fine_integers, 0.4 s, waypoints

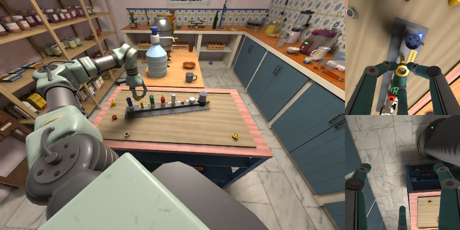R 396 -381 268, 0 0 -100, 0 100 0, 142, tips 0 -82 147, 71 41 147, -71 41 147. L 398 565 140, 0 1 -100, -8 100 1, 24, tips 0 19 147, 17 -10 146, -18 -10 146. Base. Head 39 46. Camera 86 51 573, 54 43 -73, 62 -78 0
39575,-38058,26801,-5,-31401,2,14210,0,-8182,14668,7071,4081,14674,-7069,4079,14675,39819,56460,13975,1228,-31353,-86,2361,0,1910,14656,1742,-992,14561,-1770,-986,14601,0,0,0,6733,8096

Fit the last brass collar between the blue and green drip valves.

39628,-38090,26765,-4,-31383,-21,14210,0,-8180,14669,7068,4079,14675,-7068,4079,14675,40278,56257,11427,1139,-31363,-97,851,0,1181,14377,744,-583,14081,-658,-336,14095,-5,9,3,6740,8095
